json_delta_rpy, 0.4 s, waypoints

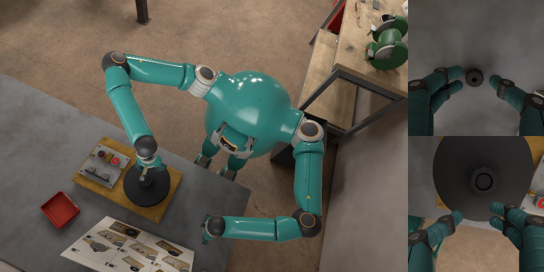R 408 -245 208, -1 0 -100, 33 -94 0, 36, tips 0 -27 146, 12 26 147, -12 26 147. L 487 82 23, 1 -1 -100, 98 19 1, 36, tips 0 27 146, 12 -26 147, -12 -26 147. Base. Camera 611 -41 1103, -44 -9 -89, -46 88 14

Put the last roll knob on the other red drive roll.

{"right": {"position": {"x": -0.4, "y": -0.4, "z": 0.3}, "thumb": {"thumb_x": 0.0, "thumb_y": 0.7, "thumb_z": -0.2}, "index": {"index_x": 0.0, "index_y": 1.3, "index_z": -0.8}, "middle": {"middle_x": 0.0, "middle_y": -0.3, "middle_z": -0.1}}, "left": {"position": {"x": 0.0, "y": 0.0, "z": -4.0}, "rotation": {"roll": 0.0, "pitch": -0.1, "yaw": 0.0}, "grip": 0.23, "thumb": {"thumb_x": 0.0, "thumb_y": -5.0, "thumb_z": 0.0}, "index": {"index_x": 0.0, "index_y": 5.0, "index_z": 0.0}, "middle": {"middle_x": 0.0, "middle_y": 5.0, "middle_z": 0.0}}}
